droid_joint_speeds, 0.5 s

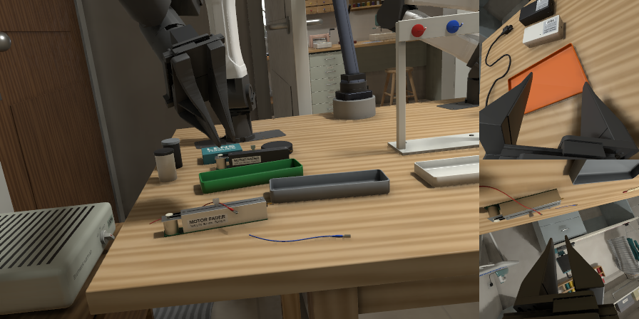R joints -25 2 119 19 54 -20, 444 -384 103, 73 30 -61, -23 95 19, 18. L joints -34 -63 165 31 58 109, 288 303 107, 81 -9 -58, -48 -66 -57, 75. Camera 991 -452 231, -95 15 -28, 19 98 -11

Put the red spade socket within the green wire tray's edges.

[0.18, 0.54, -0.52, 0.18, 0.28, -0.31, 0.76, 0.00, 0.00, 0.00, 0.00, 0.00, 0.00, 0.00]
